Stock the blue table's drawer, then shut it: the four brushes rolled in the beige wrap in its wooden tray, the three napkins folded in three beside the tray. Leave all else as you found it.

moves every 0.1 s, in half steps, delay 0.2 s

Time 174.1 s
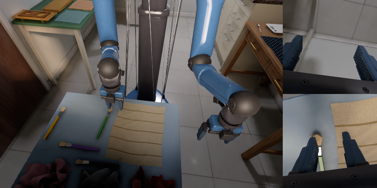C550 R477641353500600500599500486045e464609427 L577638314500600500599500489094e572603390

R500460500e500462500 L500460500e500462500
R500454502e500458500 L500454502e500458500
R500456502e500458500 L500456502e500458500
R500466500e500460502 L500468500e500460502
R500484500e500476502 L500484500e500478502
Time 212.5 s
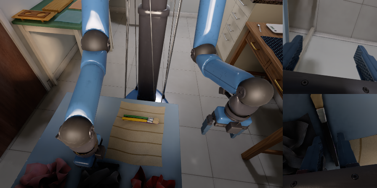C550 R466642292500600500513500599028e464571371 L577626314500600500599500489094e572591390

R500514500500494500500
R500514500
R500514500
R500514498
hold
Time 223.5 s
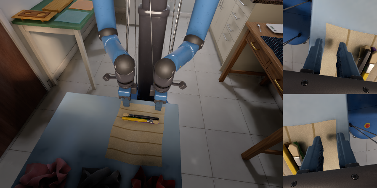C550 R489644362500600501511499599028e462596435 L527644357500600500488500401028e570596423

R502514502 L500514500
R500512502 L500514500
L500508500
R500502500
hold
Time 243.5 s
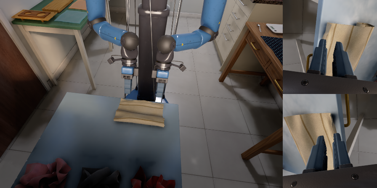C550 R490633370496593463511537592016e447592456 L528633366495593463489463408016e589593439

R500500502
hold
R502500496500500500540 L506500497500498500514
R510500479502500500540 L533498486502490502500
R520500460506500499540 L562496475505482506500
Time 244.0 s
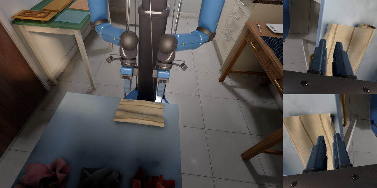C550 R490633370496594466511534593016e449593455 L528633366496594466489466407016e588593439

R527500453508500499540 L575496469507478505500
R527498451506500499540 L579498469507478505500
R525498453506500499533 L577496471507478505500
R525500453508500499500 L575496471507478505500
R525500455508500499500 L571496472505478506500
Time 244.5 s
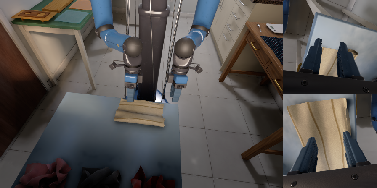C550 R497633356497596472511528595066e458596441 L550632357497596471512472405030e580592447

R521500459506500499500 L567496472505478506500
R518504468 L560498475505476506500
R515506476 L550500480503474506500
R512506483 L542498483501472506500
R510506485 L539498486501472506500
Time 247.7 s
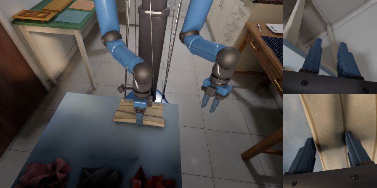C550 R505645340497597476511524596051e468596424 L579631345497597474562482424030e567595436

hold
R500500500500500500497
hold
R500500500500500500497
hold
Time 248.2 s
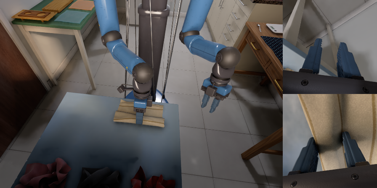C550 R505645340497597476511524596045e468596424 L579631345497597474562482424030e567595436

R500498500500500500497
hold
R500500500500500500497
hold
R500500500500500500497
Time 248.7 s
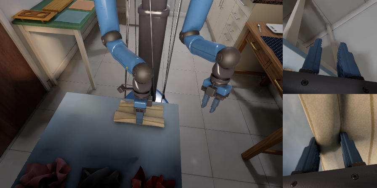C550 R505645340497597476511524596036e468596424 L579631345497597474562482424030e567595436

hold
R500500500500500500497
hold
R500498500500500500497
hold
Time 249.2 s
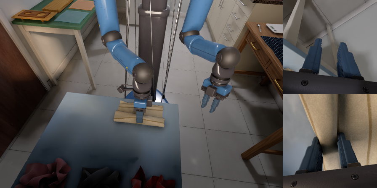C550 R505645340497597476511524596030e468596424 L579631345497597474562482424030e567595436

R500500500500500500497
hold
R498502502500500500497
hold
R500502500500500500497
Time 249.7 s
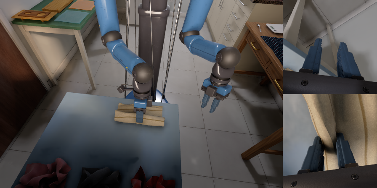C550 R505645340497597476511524596025e468596424 L579631345497597474562482424030e567595436

hold
hold
hold
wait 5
R500482502500502500500
R500464502500504500500
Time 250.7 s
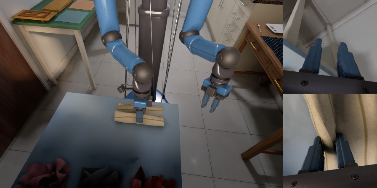C550 R505645340497597476511524596025e468596424 L579631345497597474562482424030e567595436

R500458500500506500497
R502458498500506498500
R504464496498516500497
R503470494496526500500
R505474493496530500497
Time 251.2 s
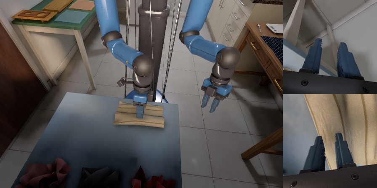C550 R505634339495597475522525594019e469595422 L579631345497597474562482424030e567595436

R504482496498524500500
R502492498500512500497
hold
R500500500500500500497
hold
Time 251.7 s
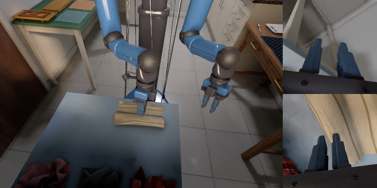C550 R506631339491596475535527590010e471595420 L579631345497597474562482424030e567595436

R500500500500500500497
hold
R500500500500500500540
R500502500506494499540
R498508502514488496540
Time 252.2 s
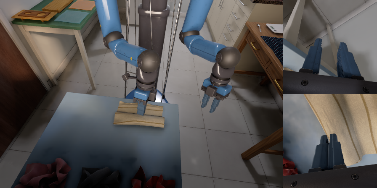C550 R506631339491596475535527590004e471595420 L579631345497597474562482424030e567595436

R496512502516484496540
R496512500518484496540
R498510500518484496540
R498510502518484496540
R498512502516484496538
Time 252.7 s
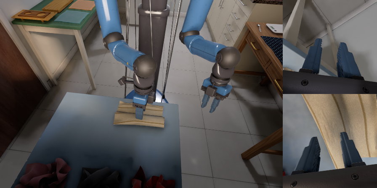C550 R505634339498600490521510597047e472594415 L579631345497597474562482424030e567595436

R498512502516484498500
R498516502512488499500
R498518500
R500522500
R500524500
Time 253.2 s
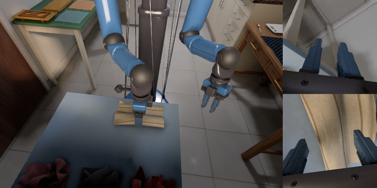C550 R505639339500600500511500599082e473593411 L579631345497597474562482424030e567595436

R500524500
R500524500
R500522500
R500522500
R500514500
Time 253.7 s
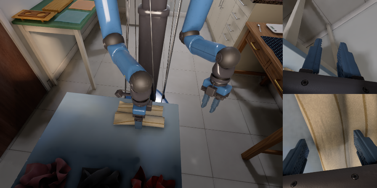C550 R505645339500600500511500599082e472593412 L579631345497597474562482424030e567595436

hold
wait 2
R500500500
R500502500
R500504500
R500504502500500500492
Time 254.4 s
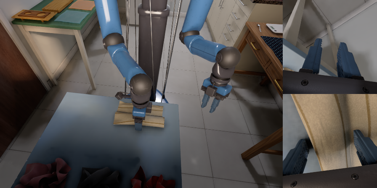C550 R505647339500600500511500599082e472593412 L579631345497597474562482424030e567595436

hold
hold
hold
R500502498500500500492
hold
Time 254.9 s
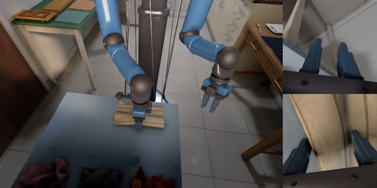C550 R505647339500600500511500599074e472593412 L579631345497597474562482424030e567595436

R500502500498500500492
hold
R500502500500500500492
hold
R498504498498500500497
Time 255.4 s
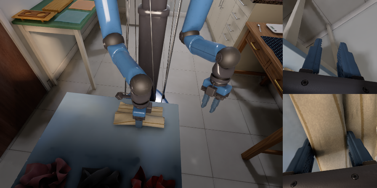C550 R505647339500600501511499599051e472593412 L579631345497597474562482424030e567595436

hold
R500504500500500500492
hold
R500502498498500500492
hold
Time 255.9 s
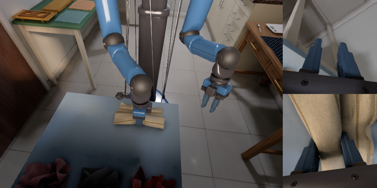C550 R505647339500600501511499599040e472593412 L579631346497597474562482424030e567595436

hold
hold
R498504500500502500492
hold
R500502500500500500492
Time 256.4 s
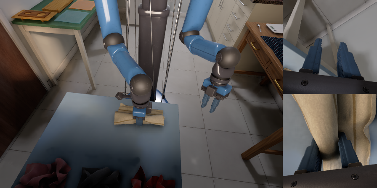C550 R505647339500600500512500599027e472593412 L579631345497597474562482424030e567595436

hold
R500504500500500500492
hold
R500502500500500500492
hold
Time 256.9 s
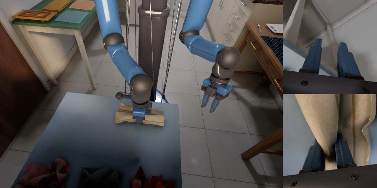C550 R505647339500600500512500599023e472593412 L579631345497597474562482424030e567595436

hold
R500504500
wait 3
R500502500
R500494500
R500486500500500500500
R500480500498498500500
R500478498
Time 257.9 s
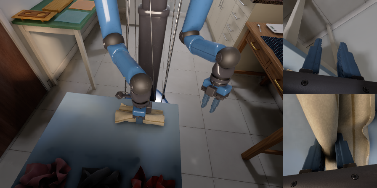C550 R505646339500600499512501599023e472593413 L579631345497597474562482424030e567595436

R500476498498500500500
R500476498498502502500
R502478498496514502500
R503478494494528501500
R506478495494534501500
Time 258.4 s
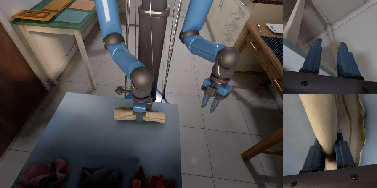C550 R505640339499600496516504599023e472593413 L579631345497597474562482424030e567595436

R506478495494534503500
R505476493492532503500
R505476493494532503500
R506478495494534503500
R506482495494534501500
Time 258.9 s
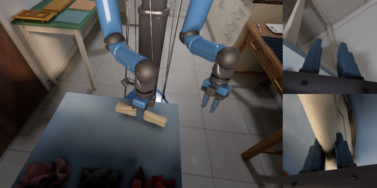C550 R506634337494599490546512588023e474593412 L579631345497597474562482424030e567595436

R505486493494532499500
R507492493496532498500
R507496493498534498500
R507496493498534496500
R509496491498532496500
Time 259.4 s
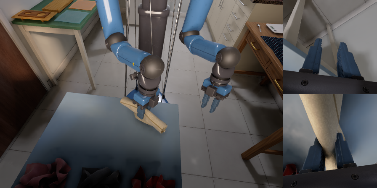C550 R508630335490599487571516568023e476592410 L579631345497597474562482424030e567595436

R509496491498532496500
R507498493496532496500
R507498493496534496500
R507496493496534496500
R507496493498532496500
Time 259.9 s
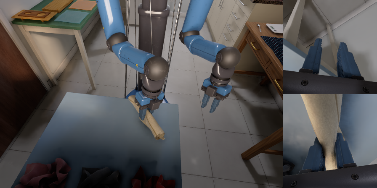C550 R510630333489599487590516541023e478591408 L579631345497597474562482424030e567595436

R507498493498532498500
R507496491496534498500
R509496491496534496500
R509498493498532496500
R507498493498532496500
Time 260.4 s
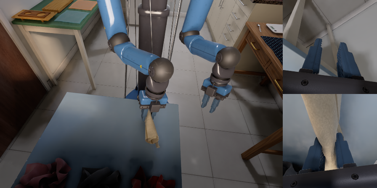C550 R512629331486598487598515510023e480590405 L579631345497597474562482424030e567595436

R507496493496530496500
R506496495496518498500
R502498500
hold
hold
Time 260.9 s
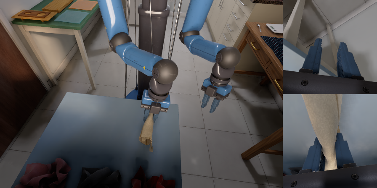C550 R514629329485598488598514489023e482589403 L579631345497597474562482424030e567595436

hold
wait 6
R500508500507502493500
R500518500515504490500
R500520502517502488500
R504518502517502486500
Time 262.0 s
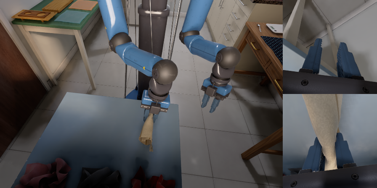C550 R514630330488599492599511489023e481588401 L579631345497597474562482424030e567595436

R512516499508502479500
R518514498499500472500
R522512499496500468500
R522510497496500468500
R522510497496500468500
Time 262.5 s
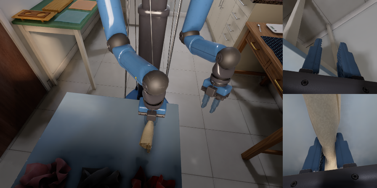C550 R517635329506600500599494488023e478589401 L579631345497597474562482424030e567595436

R522510496497500470500
R520510498497500472500
R518510498497500472500
R518508498495500472500
R516508498495500472500
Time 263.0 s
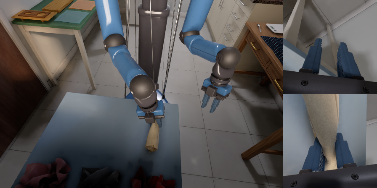C550 R523638329534594497593466489023e474591405 L579631345497597474562482424030e567595436

R518510500496500468500
R520508498496500466500
R518508498496500466500
R518508498496500466500
R516506498497500472500
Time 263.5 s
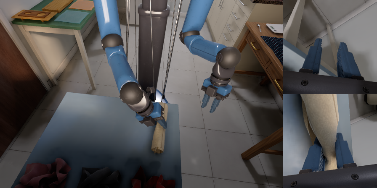C550 R530640328559581494580441491023e471592408 L579631345497597474562482424030e567595436

R514506498497500478500
R512504501498500482500
R510504499496500484500
R504502500497500490500
hold
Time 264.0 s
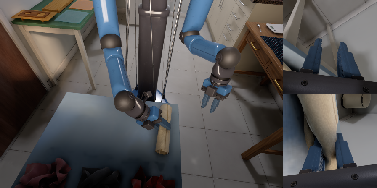C550 R535643327575565492565424492023e469592408 L579631345497597474562482424030e567595436

R498498500500500498500
hold
hold
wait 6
R502496502500500498513
hold
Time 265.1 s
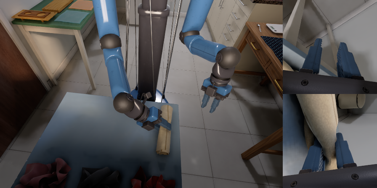C550 R534643327576564492564423492023e469592408 L579631345497597474562482424030e567595436

R502496500
R502494500
R500496500
R498496500500500500506
R494496501
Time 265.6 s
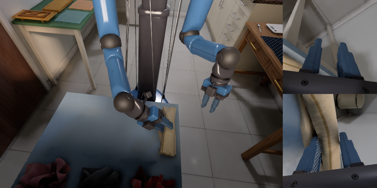C550 R535642327577564492563423492036e469592408 L579631345497597474562482424030e567595436

R488498503
R484496502
R482496502500500500504
R480494502
R478494503
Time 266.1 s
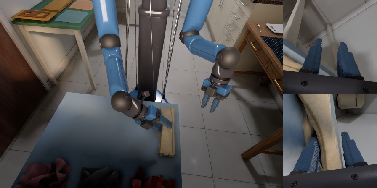C550 R532641328576564492563423492046e468593410 L579631345497597474562482424030e567595436

R478492503
R476490503
R474486503501500506500
R474484503501500510500
R474482505501500512500
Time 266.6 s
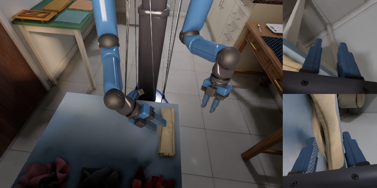C550 R524638328575566492566425492046e467593412 L579631345497597474562482424030e567595436

R474482505501500512500
R472480503501500512500
R470480501500500514492
R464482500496504519500
R458482499493508523500
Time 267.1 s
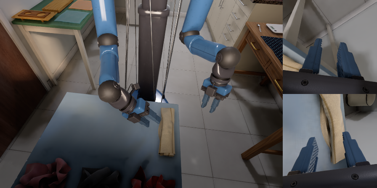C550 R516632329566575491574434492046e466594413 L579631345497597474562482424030e567595436

R454482499491508527500
R454480499491508527492
R451480498491508527500
R453482497491508525500
R472490499494504515500
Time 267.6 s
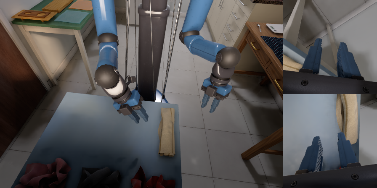C550 R505628329546587481587451490030e465595417 L579631345497597474562482424030e567595436

hold
R500500500500500502500
hold
hold
B499500500
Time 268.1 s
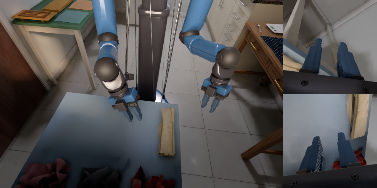C550 R501626329540589478590457490030e465595418 L579631345497597474562482424030e567595436

R500498500 B493500500
B482500500
B468500500
B456500500
B447500500
